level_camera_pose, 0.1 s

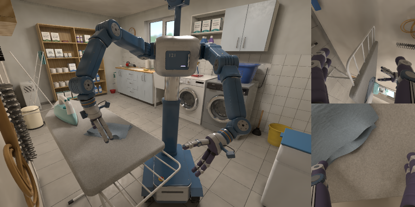R -257 358 582, 16 98 10, 68 -4 -74, 126, tips 0 -80 143, 12 89 139, -12 89 139. L 137 384 432, -85 40 -35, -37 -92 -15, 126, tips 0 76 146, 12 -74 147, -12 -74 147. Camera 1296, 0 34 94, 100 0 0
R436590395516598510568496426126t500500500i500500500m500500500 L534596358415540465463408485126t500500500i500500500m500500500

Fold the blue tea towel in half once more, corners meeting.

R434591397 Lt500500499
